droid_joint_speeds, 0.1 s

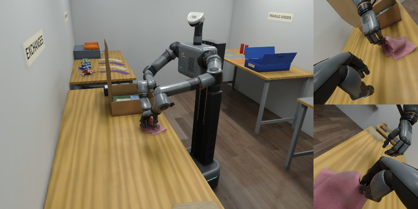R joints 51 17 -59 85 58 -57 -9, 542 145 111, 1 1 -100, 25 97 1, 0, tips 16 33 123, 24 48 124, 6 48 125, -13 48 121. L joints 60 69 -66 73 124 -63 -70, 618 329 156, 0 0 -100, -28 96 0, 30, tips 17 -23 124, 26 -70 125, 6 -70 125, -15 -70 121. Torso joints 718. Base. Camera 1207 1431 860, -45 -79 -41, -87 49 1

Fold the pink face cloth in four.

[-0.24, 0.37, 0.14, 0.47, 0.06, 0.01, -0.05, 1.00, 0.000, 0.000, 0.000, 0.000, 0.000, 0.000, 0.000, 0.000, 0.000, 0.000, 0.000, 0.000, 0.00, 0.01, 0.00, 0.00, 0.00, 0.00, 0.00, 0.68, 0.000, 0.000, 0.000, 0.000, 0.000, 0.000, 0.000, 0.000, 0.000, 0.000, 0.000, 0.000, 0.001, 0.000, 0.000, 0.00]
